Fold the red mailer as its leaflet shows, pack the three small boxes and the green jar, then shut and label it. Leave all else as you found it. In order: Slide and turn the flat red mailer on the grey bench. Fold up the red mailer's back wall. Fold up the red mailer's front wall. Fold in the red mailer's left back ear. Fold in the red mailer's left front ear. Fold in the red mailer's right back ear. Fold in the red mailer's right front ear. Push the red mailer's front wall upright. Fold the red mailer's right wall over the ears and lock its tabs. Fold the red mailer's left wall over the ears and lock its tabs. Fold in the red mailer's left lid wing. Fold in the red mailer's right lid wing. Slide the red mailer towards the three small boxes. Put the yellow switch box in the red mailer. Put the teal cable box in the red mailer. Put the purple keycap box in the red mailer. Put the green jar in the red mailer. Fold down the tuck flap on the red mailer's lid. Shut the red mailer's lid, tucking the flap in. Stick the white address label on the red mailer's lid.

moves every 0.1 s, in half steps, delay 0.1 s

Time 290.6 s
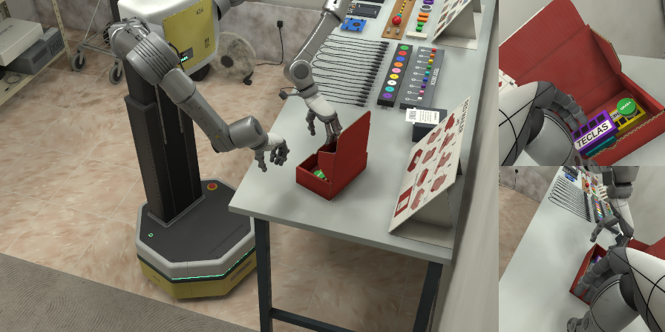C541 R502810608500600500567500574032t515527634i524574636m506575635r489575631e431694581 L550818655500600499426501567051t513483634i525415636m506415636r489415632e570723737

L543494589e506490597
L546496588e500484595
L544498578
R502498501500502500500 L539498568
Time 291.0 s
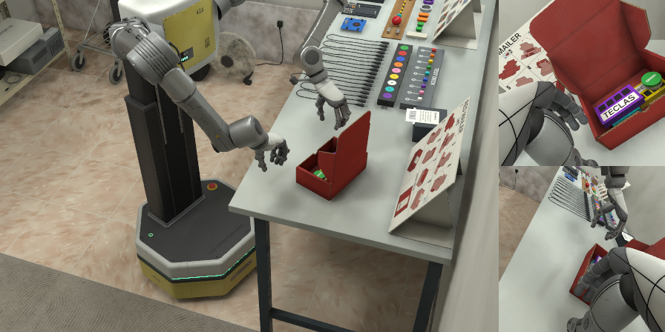C541 R502810608500600500567500574032t515527634i524574636m506575635r489575631e431694581 L560818674500600499426500567051t513483634i525415636m506415636r489415632e570720759

R523488503503514497500 L530498549
R543478505507528494500 L522498531
R547476506509534493500 L513498512
R544476509510534491500 L506498502500504500500
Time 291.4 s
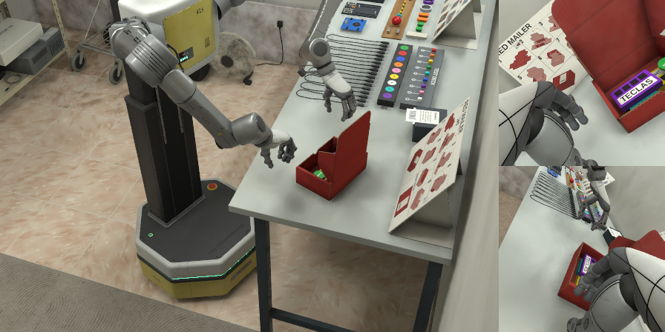C541 R512806610504600505581493559032t515527634i524574636m506575635r489575631e429697579 L564818679500600500427500568051t513483634i525415636m506415636r489415632e569719768

R541476510508534490500 L503498499498508499500
R537476511508534490500 L503498499496510498500
R531474513508532490500 L503498499496514498500
R529474514508532490500 L503498499496518500500
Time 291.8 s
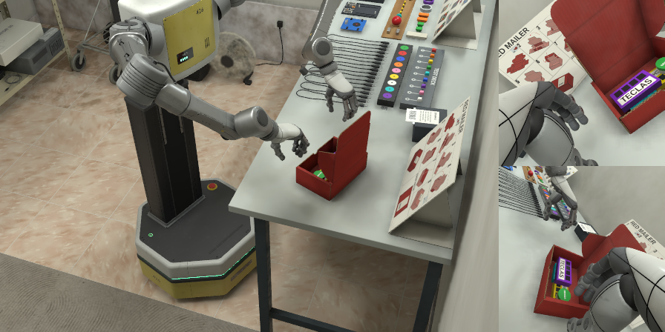C541 R520801612511599509591486539032t515527634i524574636m506575635r489575631e421708573 L565818679500600498432502573051t513483634i525415636m506415636r489415632e568720771

R525476517507532492500 L502500501494520500500
R522478515507532492500 L502500501492522499500e496502516
R519478516508532490500 L504498500491526501500
R517478518508532490500 L503498499491528501500
